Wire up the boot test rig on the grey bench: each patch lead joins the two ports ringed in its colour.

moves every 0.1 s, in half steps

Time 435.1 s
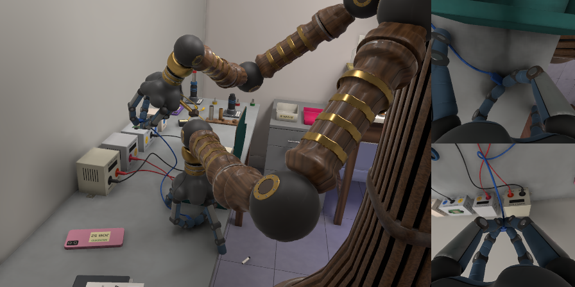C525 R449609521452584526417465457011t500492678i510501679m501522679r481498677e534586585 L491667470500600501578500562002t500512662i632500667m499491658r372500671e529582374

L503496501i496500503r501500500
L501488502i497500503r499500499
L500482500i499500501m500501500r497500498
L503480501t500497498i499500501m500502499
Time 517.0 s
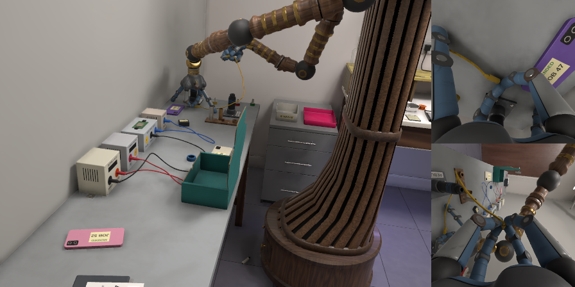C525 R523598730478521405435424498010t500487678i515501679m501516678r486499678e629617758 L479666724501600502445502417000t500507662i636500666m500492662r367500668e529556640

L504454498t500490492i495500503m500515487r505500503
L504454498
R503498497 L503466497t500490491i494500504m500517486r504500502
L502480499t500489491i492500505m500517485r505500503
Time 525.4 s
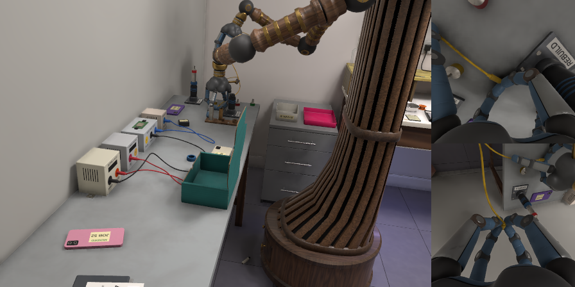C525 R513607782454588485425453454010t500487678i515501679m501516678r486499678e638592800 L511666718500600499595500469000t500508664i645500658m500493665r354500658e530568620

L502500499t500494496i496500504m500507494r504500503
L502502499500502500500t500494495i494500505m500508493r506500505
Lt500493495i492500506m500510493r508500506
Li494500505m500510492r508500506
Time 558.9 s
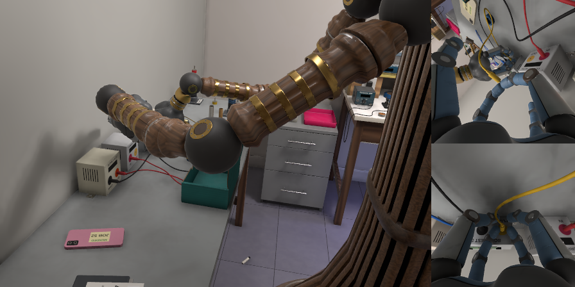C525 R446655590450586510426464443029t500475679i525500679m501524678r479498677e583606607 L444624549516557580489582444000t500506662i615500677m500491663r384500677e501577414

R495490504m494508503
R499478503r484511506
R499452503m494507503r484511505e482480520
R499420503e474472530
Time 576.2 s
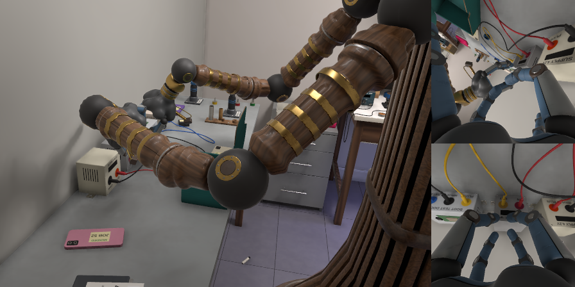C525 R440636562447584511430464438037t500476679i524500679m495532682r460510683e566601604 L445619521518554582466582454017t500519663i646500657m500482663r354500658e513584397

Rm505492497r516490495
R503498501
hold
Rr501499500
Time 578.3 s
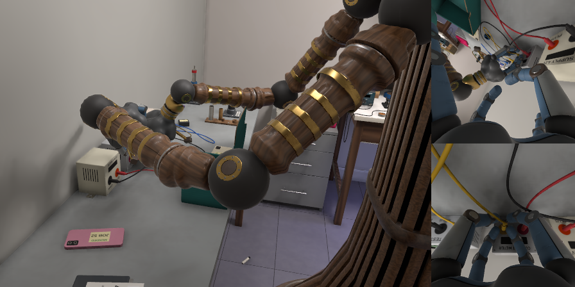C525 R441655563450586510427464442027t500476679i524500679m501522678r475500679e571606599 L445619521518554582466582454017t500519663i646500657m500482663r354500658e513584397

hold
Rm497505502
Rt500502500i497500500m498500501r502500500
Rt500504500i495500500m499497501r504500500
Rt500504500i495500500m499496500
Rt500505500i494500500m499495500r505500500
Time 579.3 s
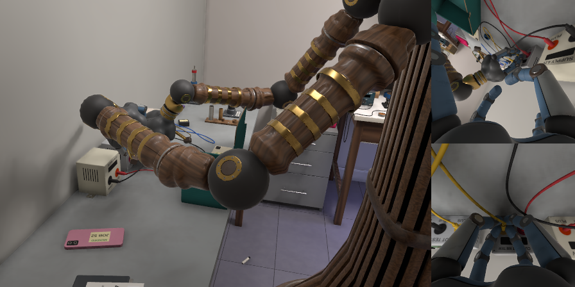C525 R441655563450586510426464442015t500485679i515500680m501520679r482500679e570605599 L445619521518554582466582454017t500519663i646500657m500482663r354500658e513584397

Rt500505500i499500499r501500499
Rt500501500i497500499m499499500r503500499
Rt500512493i480500489m499482491r520500489
Rt500522484i464499475m499466478r535500476
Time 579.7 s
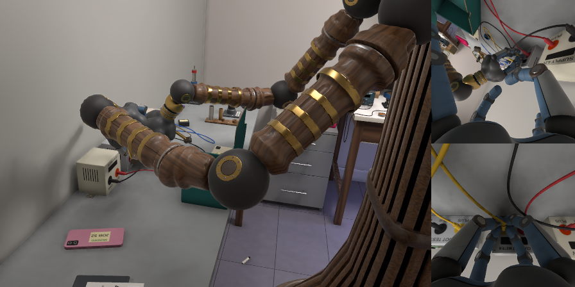C525 R441655563450586510426465442011t500488679i514501680m501519679r484500679e570605599 L445619521518554582466582454017t500519663i646500657m500482663r354500658e513584397

Rt500530477i455499462m499457466r545500463
Rt500526480i459499466m499461470r541501467
Rt500521486i466499475m499469478r533501476
Rt500519487i468499477m499471480r532501478
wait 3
R502498499
hold
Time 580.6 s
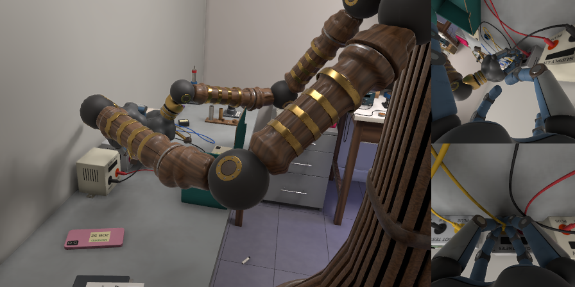C525 R441655563450586510426464442007t500490677i512501679m501516678r486498679e571605599 L445619521518554582466582454017t500519663i646500657m500482663r354500658e513584397

hold
R498498501
R494498500
R490500502t500521485i466500474m498469478r534502475
R486500504t500524483i462500470m498466474r537502471
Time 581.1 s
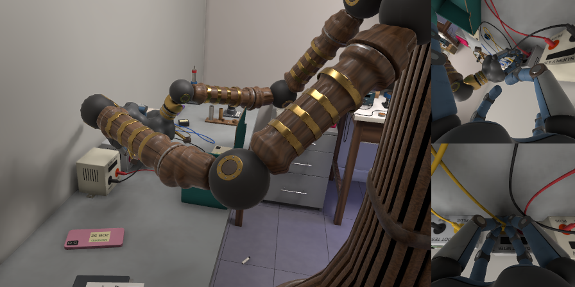C525 R440655563451586510426465443007t500489678i512500679m502515677r486498678e570605599 L445619521518554582466582454017t500519663i646500657m500482663r354500658e513584397

R485500506t500527480i458500466m498463471r541502467
R485500506t500529479i457501464m498461469r542503465
R483498507
R482498508
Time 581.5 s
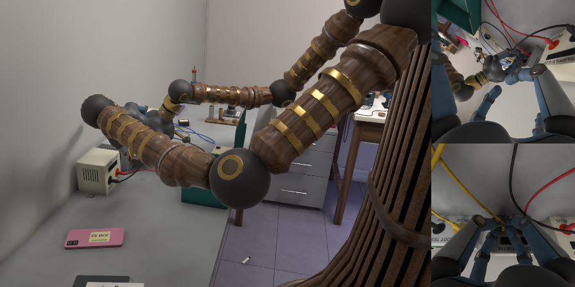C525 R440655563451587510426465443006t500488678i512498679m502514676r487497678e568604599 L445619521518554582466582454017t500519663i646500657m500482663r354500658e513584397

R481498506
R483498505
R483500505
R483502505
R483502507
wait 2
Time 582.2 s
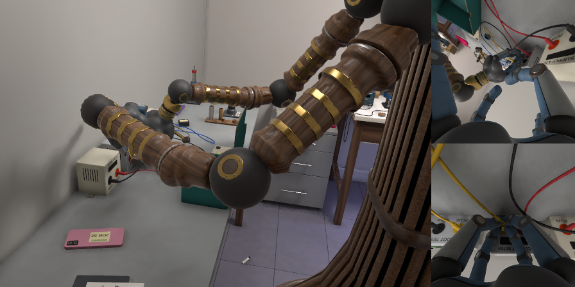C525 R440655563451587510426465443006t500488678i512498679m502513676r487496678e568604599 L445619521518554582466582454017t500519663i646500657m500482663r354500658e513584397

R483500507
R487500505
R491498504
R496498502
R501498502
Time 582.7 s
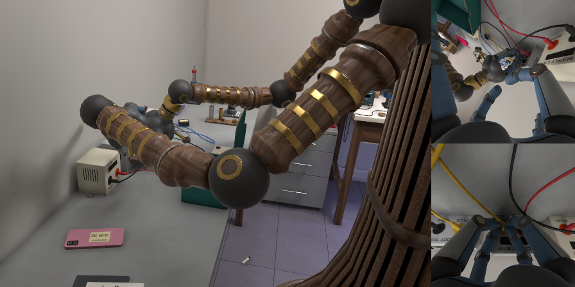C525 R440655563451587510426465443006t500488678i512498679m502514676r487497678e569605599 L445619521518554582466582454017t500519663i646500657m500482663r354500658e513584397

hold
hold
Rt500529479m498463470r541503466
Rt500520486i469501476m498472480r531503477
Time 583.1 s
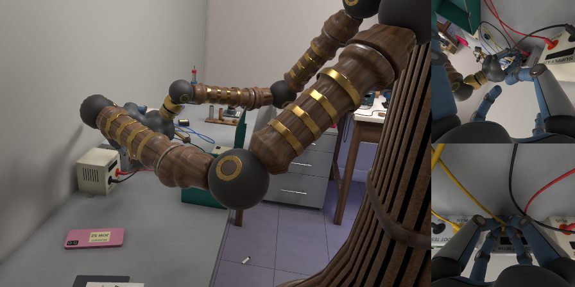C525 R440655563451586510426465443006t500488678i512499679m502514677r487497678e570605598 L445619521518554582466582454017t500519663i646500657m500482663r354500658e513584397

Rt500502495i492501491m498493494r508503492
Rt500489500i510501499m498508501r491503500
Rt500487501i513501500m498510502r489503501
Rt500487503i513501502m497512504r488504503
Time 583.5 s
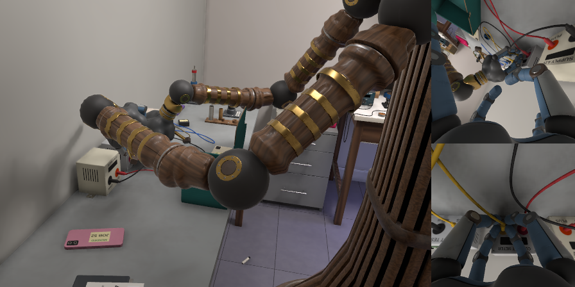C525 R440655563450586510426464442020t500477678i521500677m503517676r482497677e570605598 L445619521518554582466582454017t500519663i646500657m500482663r354500658e513584397

Rt500495502i508501502m496512504r488505503
Ri502500501m496512504r490505502
Rt500502500i499500500m495513504r491505502
R496496502m495513505r492506503
Rm495513505
Rm494514505r493506503
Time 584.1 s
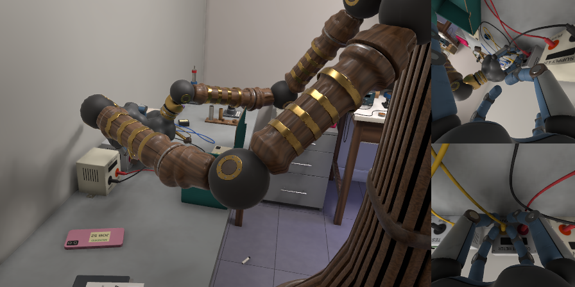C525 R441655563450586510426464442026t500476679i525500679m502521678r475498678e570606598 L445619521518554582466582454017t500519663i646500657m500482663r354500658e513584397

hold
Rm494514505r494507503
Rm493514505
R496486502m493515505
R498470501
R498438501m492513504r496507502e479480517
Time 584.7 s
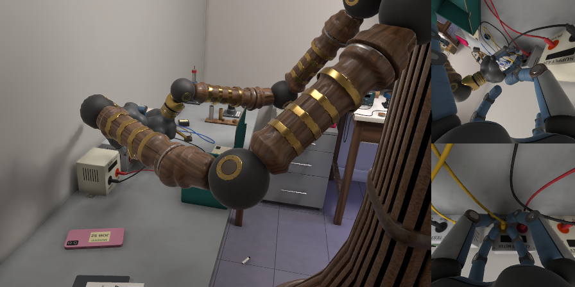C525 R441653562450586510427464442030t500476679i524500679m502525679r474500679e570605599 L445619521518554582466582454017t500519663i646500657m500482663r354500658e513584397

R499414503e471474523
R499416503e470474521
R498438501m493508502r497504502e473478513
R500466500m500499500r501498500e482486508
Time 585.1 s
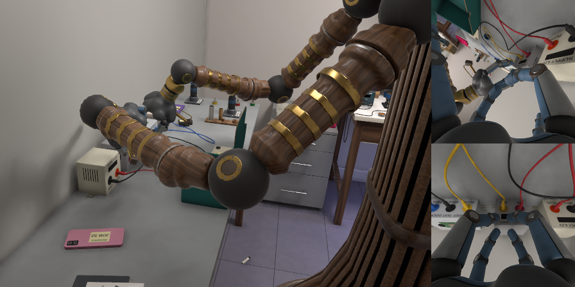C525 R441637563450586510427464442040t500476679i524500679m494535682r471506681e566601603 L445619521518554582466582454017t500519663i646500657m500482663r354500658e513584397

Rm505491497r504495498
R504496500m506490497r504495498
Rr503497498
Rm502496499
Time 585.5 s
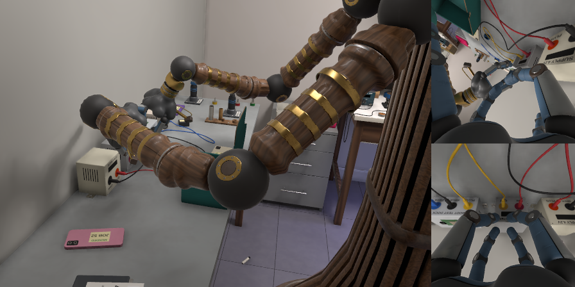C525 R441635563450586510426465442031t500476679i524500679m500526680r475501679e565601603 L445619521518554582466582454017t500519663i646500657m500482663r354500658e513584397

hold
R507496495502494499500 L501498491
R519492488504484494500 L499494472
R534486477506468489500 L497488447
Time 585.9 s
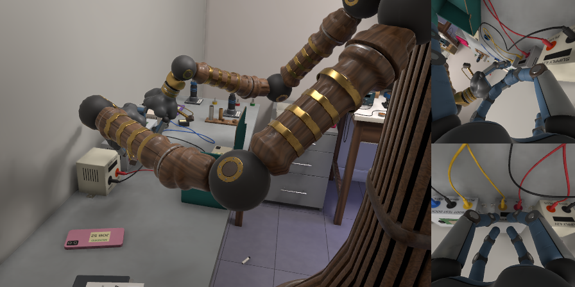C525 R443635561452587509429467438029t500476679i524500679m500524679r475500679e566600604 L445619518518554582466582454017t500519663i646500657m500482663r354500658e514585395

R547482467509454485500 L495482424
R556480462510446483500 L493482410e513490458
R557484459511442480500e477462538 L493482405e512484456
R556490457511442480500e473458533 L491480406e512486460
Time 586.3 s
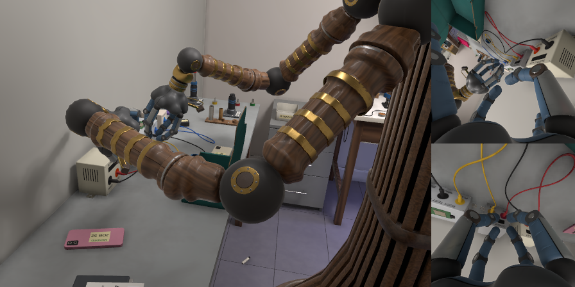C525 R454632553461592499455480413029t500476679i524500679m500524679r475500679e564595611 L443615500518554583466582454017t500519663i646500657m500482663r354500658e518584385

R559496458511442480500 L492480408e511486465
R560504456513442479500 L492482408e510484466
R559510454513444479500 L492482408e508482466
R560518451511444480500 L492480408e507482469
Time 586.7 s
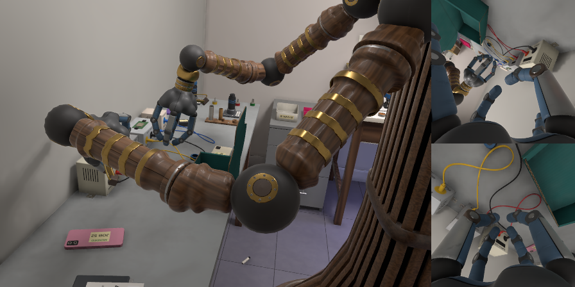C525 R467632543476597495495493400029t500476679i524500679m500524679r475500679e559587616 L441611479518554583466582454017t500519663i646500657m500482663r354500658e523581377

R563524452510442478500 L492482408e506480472
R562528451511442480500 L494484422e503480477
R560528451511444480500 L496488443
R554526458510450483500 L500492468
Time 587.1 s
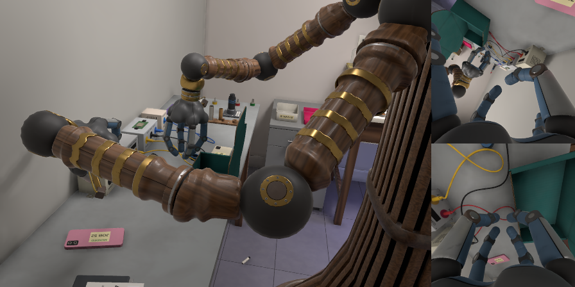C525 R481639532493600497537500407029t500476679i524500679m500524679r475500679e551582615 L439608462518553583466582454017t500519663i646500657m500482663r354500658e525578371

R540518471507464486500 L501494487
R525510483505478491500
R515504494
R506500500499496498500
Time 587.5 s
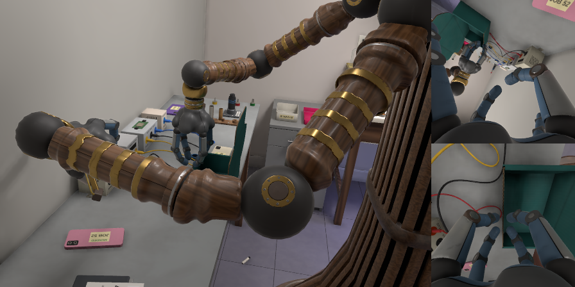C525 R487642527499600501554501416029t500476679i524500679m500524679r475500679e547581612 L438608460518553582466582454017t500519663i646500657m500482663r354500658e525578370

hold
hold
hold
hold
hold
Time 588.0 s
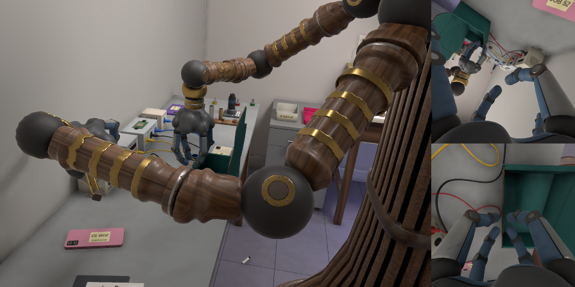C525 R487642527500600500555500416029t500476679i524500679m500524679r475500679e546580612 L438608460519554582466582454017t500519663i646500657m500482663r354500658e525577370

L502498506
hold
hold
hold
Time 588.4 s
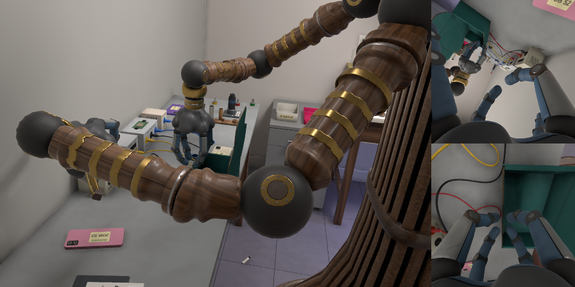C525 R487642527500600500555500416029t500476679i524500679m500524679r475500679e546580612 L438608460519554582466582454017t500519663i646500657m500482663r354500658e525578370

Re492490501
Re480472510
Re472458516
Re472454516
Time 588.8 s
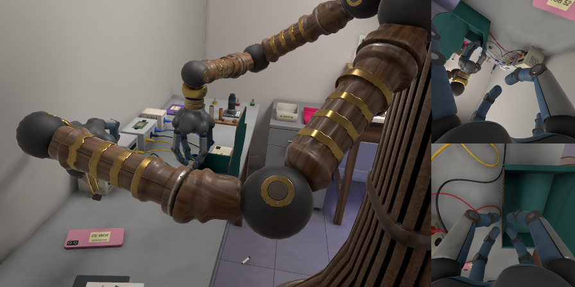C525 R487642527500600500555500416029t500476679i524500679m500524679r475500679e543575615 L438608460518554582466582454017t500519663i646500657m500482663r354500658e525578370

Re473452513 L503496501
R503498501e473450513
Re472450512
hold
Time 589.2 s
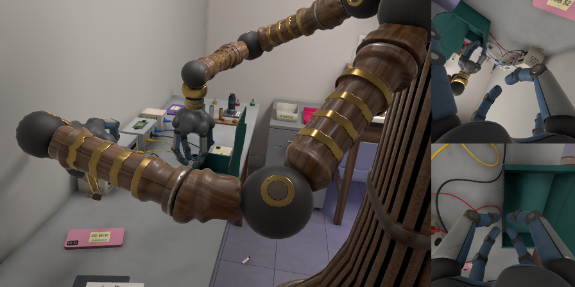C525 R487642527500600500555500416029t500476679i524500679m500524679r475500679e537564618 L438608460518554582466582454017t500519663i646500657m500482663r354500658e525578370

hold
hold
R502500504
R502506506500502500500
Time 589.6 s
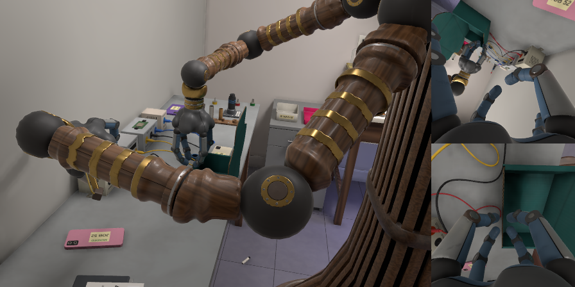C525 R487642527500600500555500416029t500476679i524500679m500524679r475500679e537564618 L438607460518554582466582454017t500519663i646500657m500482663r354500658e525578370

R501514508500504500500e503502501
R499524509500504500500e504506500
R501530508e508512499
R502532506498502501500e507514497
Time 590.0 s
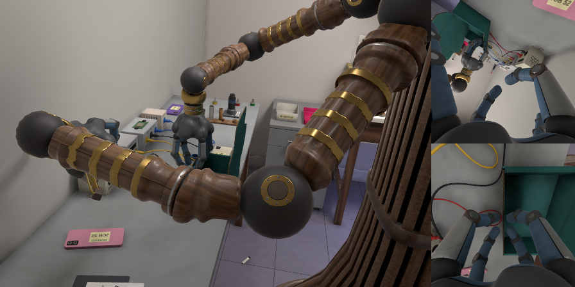C525 R487648529500600500553500415029t500476679i524500679m500524679r475500679e539565618 L438607460518554582466582454017t500519663i646500657m500482663r354500658e525578370

R502532504
R503526501
R503516501501500502500
hold
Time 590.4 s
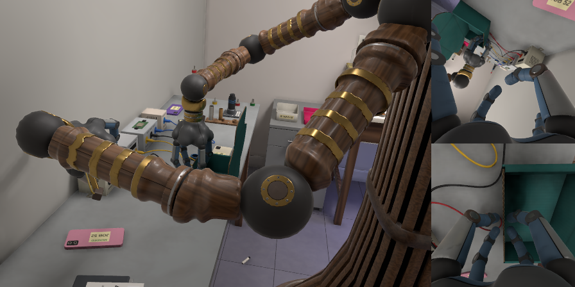C525 R487653529500600500552500415029t500476679i524500679m500524679r475500679e540568618 L438608460518554582466582454017t500519663i646500657m500482663r354500658e525578370

R503500501
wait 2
Rt500503500i498500500m500496500r502500500
Rt500505500i492500500m500494500r508500500
Rt500505499i490500500m500494499r510500500
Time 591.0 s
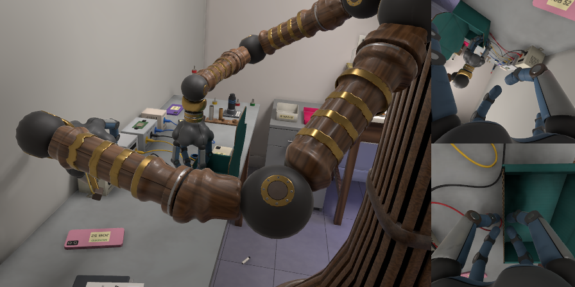C525 R487653529500600500552500415024t500478679i523500679m500522680r477500679e540568618 L438608460518554582466582454017t500519663i646500657m500482663r354500658e525578370

Rt500506500i495500500m500493499r505500500
Rt500505500i495500500r505500500
Rt500504500
Rt500502498i493500497m500495497r507500497
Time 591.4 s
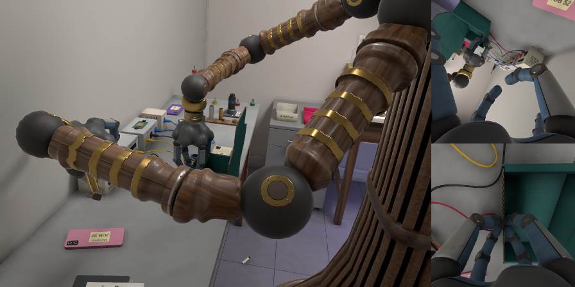C525 R487653529500600500552500415012t500485679i516500679m500516679r484500679e540568618 L438608460518554582466582454017t500519663i646500657m500482663r354500658e525578370

Rt500505496i489500494m500491495r510500494
Rt500501500i499500499m500499500r500500499
Rt500501500i497500499m500499500r503500499
Rt500504499i492500496m500494497r508500497
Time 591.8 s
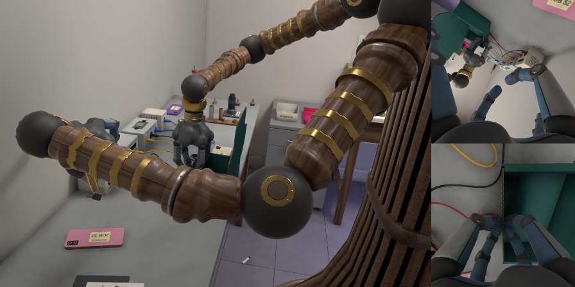C525 R487653529500600500552500415009t500486678i514500679m500514678r486500678e540568618 L438608460518554582466582454017t500519663i646500657m500482663r354500658e525578370

Rt500508495i486500492m499487492r514500492
Rt500507496m499488493r513501493
R502498499500498500500t500505497i490500494m499492495r509501494
R500498494500492500500t500504498i491499495r509501495
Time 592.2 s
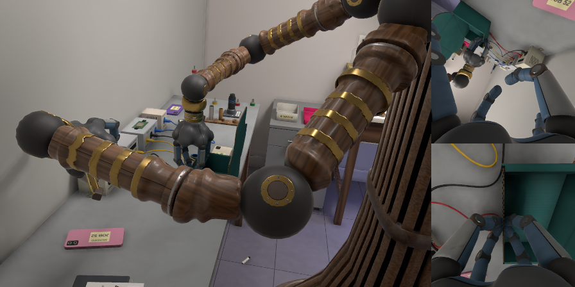C525 R487653529500600500553500415006t500487677i513500678m500513677r488500678e540568617 L438608460518554582466582454017t500519663i646500657m500482663r354500658e525578370

R496498486500484500500i490499495
R495498478500476500500m499491495
R495498472500472500500
R496500469500470500500
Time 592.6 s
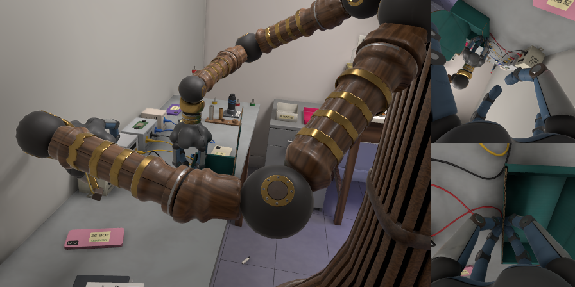C525 R485653524500600500566500425006t500487677i513500678m500513677r487499678e535566614 L438608460518554582466582454017t500519663i646500657m500482663r354500658e525578370

R496500469500468500500m500493496r510502495
R495498472498468501500
R496496474498468501500
R496498476500468500500i491499495r509502495
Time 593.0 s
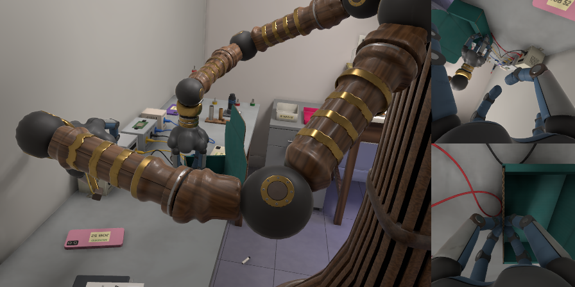C525 R484653517500600500582500443006t500487677i513500678m501513677r488500678e530563609 L438608460519554582466582454017t500519663i646500657m500482663r354500658e525578370

R498498475500468500500t500504498m499493497r508502495
R499498477498468501500m499494497
R500498478498468501500t500503498i492498496r508502496
R499498483500470500500r508502496
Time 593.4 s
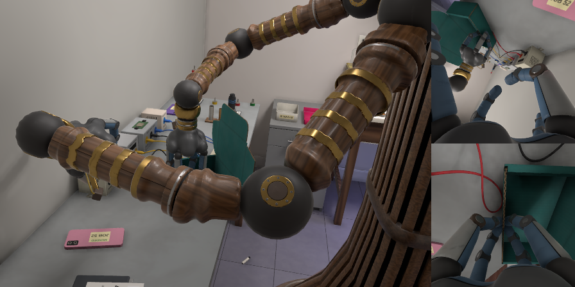C525 R483653512500600500594500465006t500487677i513501678m500513677r487500678e525560605 L438608460518554582466582454017t500519663i646500657m500482663r354500658e525578370

R501500482500470500500e482484482
R502500484498468501500r508503496e482484484
R502498488498468501500i491498495r508503495
R502498490500468500500t500504498
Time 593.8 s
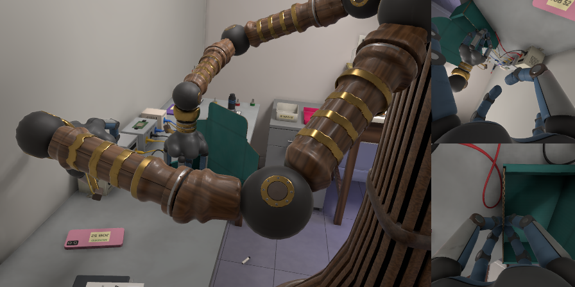C525 R483653508500600500599500488007t500487677i513500678m500513677r487500678e522557601 L438608460519554582466582454017t500519663i646500657m500482663r354500658e525578370

R505498491500470500500r509503495
R506498493500470500500m500493496
R505498496498468501500i490498495
R506498498498468501500
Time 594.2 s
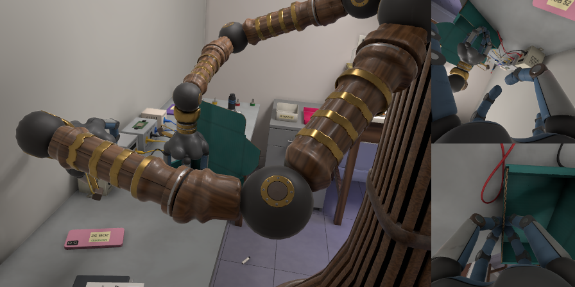C525 R483653506500600500599500513006t500487677i513501678m500513677r487500678e520555600 L438608460518554582466582454017t500519663i646500657m500482663r354500658e525578370

R506498500500468500500i491497495
R507498501500468500500
R506498504500468500500r509504495
R507498506500468500500e493484499
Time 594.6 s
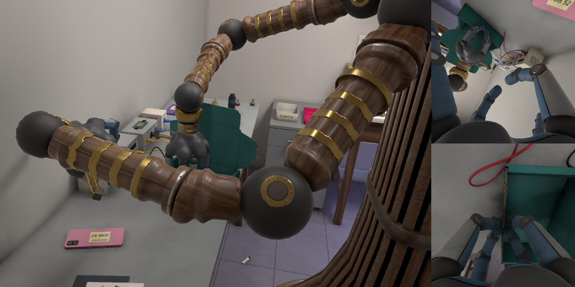C525 R484653506500600500593500536006t500487677i513500678m500513677r487500678e518552600 L438608460518554582466582454017t500519663i646500657m500482663r354500658e525578370

R508498508500470500500t500503498e494482500
R507498506500476500500
R504498505500482500500
R504498505500490500500
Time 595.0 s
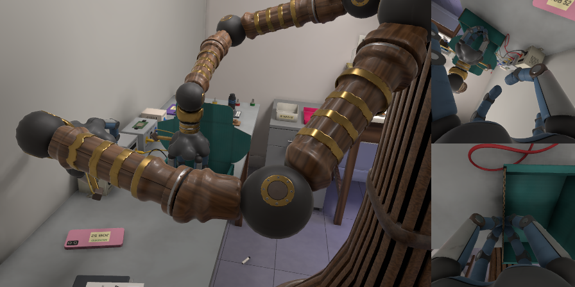C525 R485653507500600500585500553006t500487677i513500678m500513677r487500678e517549600 L438608460518554582466582454017t500519663i646500657m500482663r354500658e525577370

R503498503t500504498i490497494r510504495
Rm499492496r510504494
Rt500505498
hold
